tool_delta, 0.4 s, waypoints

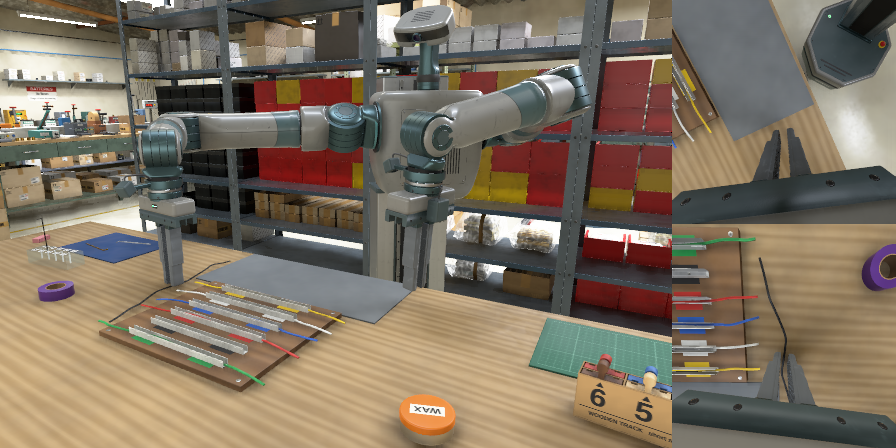R -331 336 890, 0 100 0, -77 0 64, 13. L 136 308 786, -5 100 5, 75 0 67, 13. Camera 350, 0 25 97, 100 1 0

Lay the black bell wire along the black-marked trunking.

R500500507500500500500 L500499501
